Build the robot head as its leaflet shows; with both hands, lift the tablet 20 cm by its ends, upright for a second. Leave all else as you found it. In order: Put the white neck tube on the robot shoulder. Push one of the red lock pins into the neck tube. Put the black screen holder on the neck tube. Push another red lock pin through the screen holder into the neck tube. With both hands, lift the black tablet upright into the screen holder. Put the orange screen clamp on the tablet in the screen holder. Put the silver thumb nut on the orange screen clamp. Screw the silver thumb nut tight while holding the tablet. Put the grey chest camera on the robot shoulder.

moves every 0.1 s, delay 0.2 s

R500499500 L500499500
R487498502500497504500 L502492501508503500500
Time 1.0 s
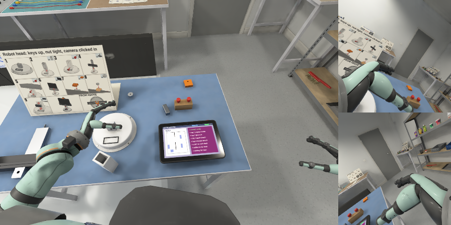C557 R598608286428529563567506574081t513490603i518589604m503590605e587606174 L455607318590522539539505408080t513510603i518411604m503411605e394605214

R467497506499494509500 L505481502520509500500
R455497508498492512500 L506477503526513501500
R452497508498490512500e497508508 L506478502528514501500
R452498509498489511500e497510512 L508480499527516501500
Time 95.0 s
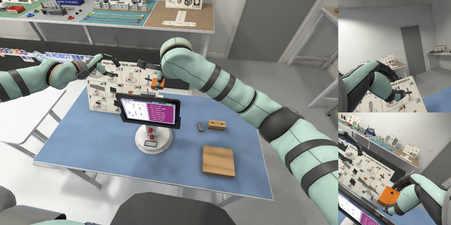C553 R489593354466594505515500599040t513513605i518565606m503567605e565576298 L449594374566571525492540409032t512483604i517439605m504439605e379555283

R496510497t502515497i499486497m500499500
R501502498t502512498i499488498m500501500
hold
hold
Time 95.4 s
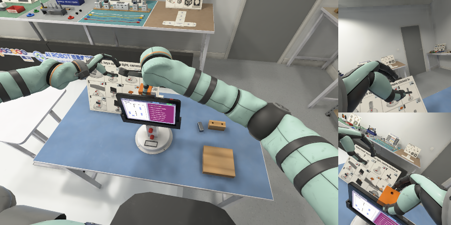C553 R480597351467594505515500599041t513513604i518565606m503567605e559575298 L449594374566571525492540409032t512483604i517439605m504439605e379555283

Rt502509499i500490498
Rt502511499i499489498
R501498499t502514498i499488498m501499500
Rt501516498i499487498
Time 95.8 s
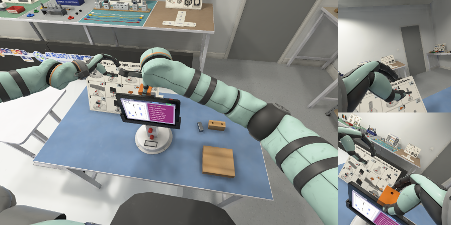C553 R480597351466594505515500599041t513512604i518565606m503568605e559575298 L449594374566571525492540409032t512483604i517439605m504439605e379555283

Rt501518497i500486497m500498500
Rt502518497i500485497
Rt502515498i500486497
Rt502512499i499488498m500499500
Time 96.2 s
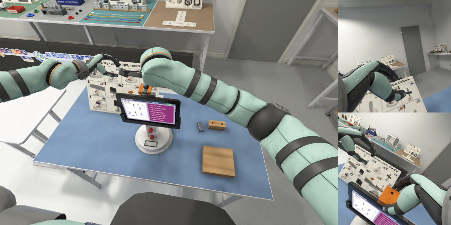C553 R480597351466594505515500599041t513513605i518565606m504567605e559575298 L449594374566571525492540409032t512483604i517439605m504439605e379555283

R502500499501502500500
R504503499502504501500t502513498
R504505498502503501500
R503506499
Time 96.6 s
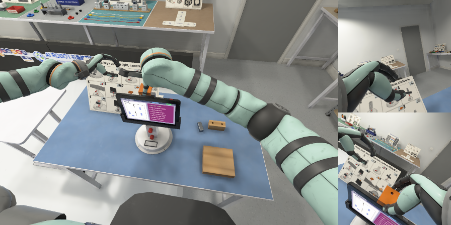C553 R480597352466594506517499599041t513512605i518565606m503567605e559576298 L449594374566571525492540409032t512483604i517439605m504439605e379555283

R502504499
hold
hold
hold
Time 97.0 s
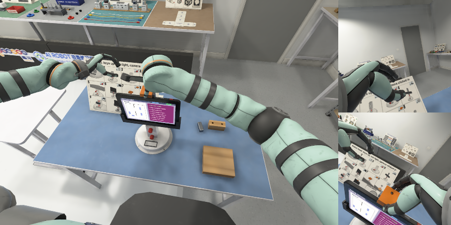C553 R481600352466594509519498598041t513512605i518565606m503567605e560578297 L449594374566571525492540409032t512483604i517439605m504439605e379555283

R501504498
R501509498
R501508499
R501505499t501510499i500491499m500500499
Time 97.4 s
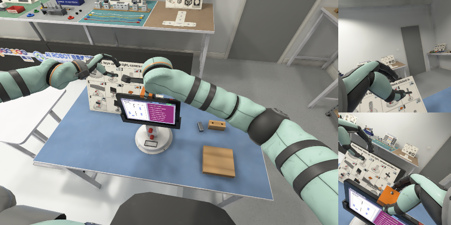C553 R481602352466594509519498598041t513512605i518565606m503567605e560578297 L449594374566571525492540409032t512483604i517439605m504439605e379555283

R501502499t500503500i500497500m500500499
Rt500499500i500501500m500501500
Rt500499500i500501500m500501501
Rt500498500i500502500m500502501
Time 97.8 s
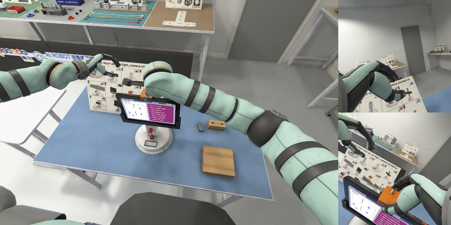C553 R481604352466594509519498598042t513512605i518565606m503567604e560580296 L449594374566571525492540409032t512483604i517439605m504439605e379555283

Rt500498500i500502500m500503500
Rt500494500i500507500m500506500
R501498498t500495500m500504500
Ri500504499m500502500
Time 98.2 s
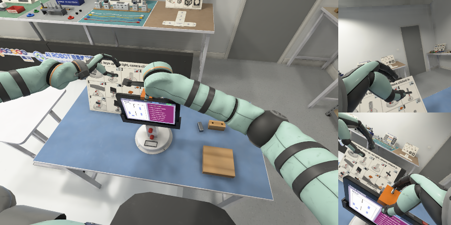C553 R481605352466594509519498598047t513509605i518568606m503570605e560580296 L449594374566571525492540409032t512483604i517439605m504439605e379555283

Rt500499499
hold
Rt500501500
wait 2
R509477497t500497500i500503500m500503500
R518458495500501499500t500497500i500502500m500502500
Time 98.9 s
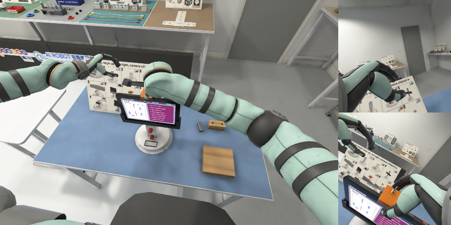C553 R481604352466594509519498598055t513506604i518573605m503573605e560580296 L449594374566571525492540409032t512483604i517439605m504439605e379555283

R531464495499500497500t500495500i500504500m500504500e521484506
R544478497499500495500m500503500
R551489498499500494500
R554496499498500494500t500501500i499500500m500500501
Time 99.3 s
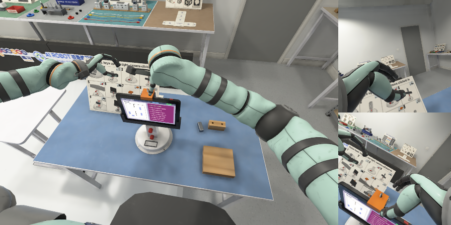C553 R489593351468594509520498598060t513503605i518575605m503575605e566575298 L449594374566571525492540409032t512483604i517439605m504439605e379555283

R553501501498501494500t500501500m500499500
R552505504498501493500t500502500i500498500m500498500
R550509509497500493500t500504501i500495501
R548512515498500494500t500502500i500497500m500498500
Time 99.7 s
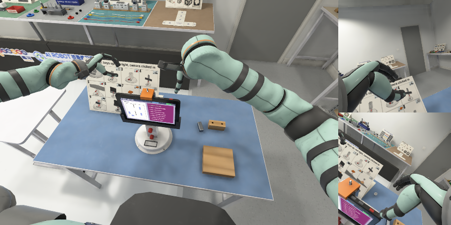C553 R515591351477597507520498598062t513502605i517577605m503577605e585575294 L449594374566571525492540409032t512483604i517439605m504439605e378554283

R545516520498501494500t500504500i500497500
R542520523498501494500t500508500i500494500m500497500
R539523526499500494500t500501500i500499500
R536524529500500495500t500503500i500496500m500497500
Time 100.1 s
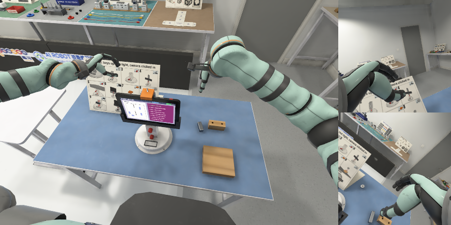C553 R533597357485599504521499598057t513505605i518573605m503575605e593575290 L449594374566571525492540409032t512483604i517439605m504439605e378554283

R534524530500501495500t500499500i500501500
R533525530500501495500t500503500i500497500m500499500
R532525530500500495500t500509499i500493500m500497500
R530523528500500495500t500499500i500499500m500499500
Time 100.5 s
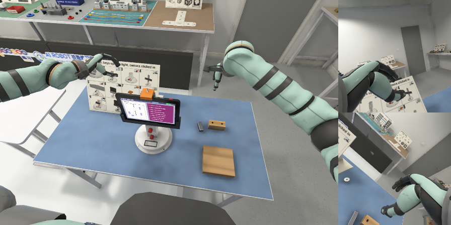C553 R550608370494600501521500598050t513508605i518569605m503572605e594577289 L449594374566571525492540409032t512483604i517439605m504439605e378554283

R518514516t500506499i500496499m500495499
R506503504t500497500i500503500m500498500
Rm500499500
R500498498
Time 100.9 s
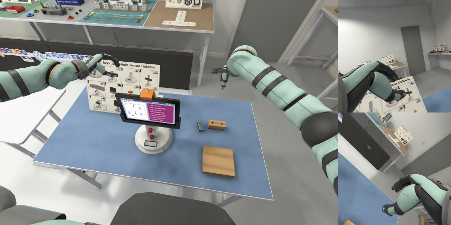C553 R562618382500600500521500598043t513512605i518566605m503570605e589576291 L449594374566571525492540409032t512483604i517439605m504439605e378554283

hold
hold
R500499500
hold
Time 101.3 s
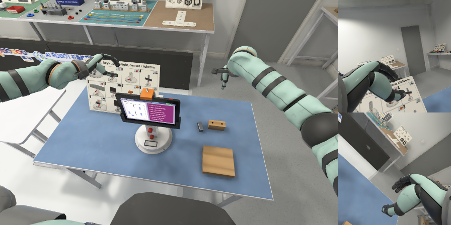C553 R562618382500600501521500598045t513511605i518568605m503568605e590576291 L449594374566571525492540409032t512483604i517439605m504439605e378554283

hold
hold
B500500504
B500500517
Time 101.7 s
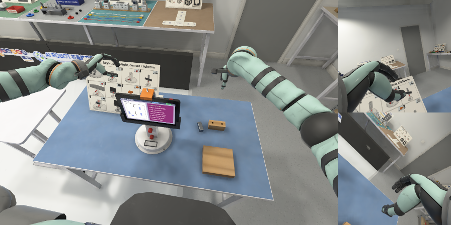C553 R562618382500600501521499598045t513511605i518568605m503568605e589576291 L449594374566571525492540409032t512483604i517439605m504439605e378554283

B500500533
B500500547
B500500558
B500500564
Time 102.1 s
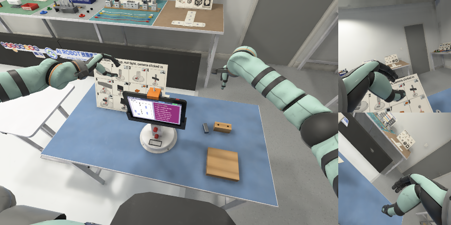C553 R561618382500600501521500598045t513511605i518568605m503568605e590576290 L449594374566571525492540409032t512483604i517439605m504439605e379554285

B500500564
B500500558
B500500548
B500500534
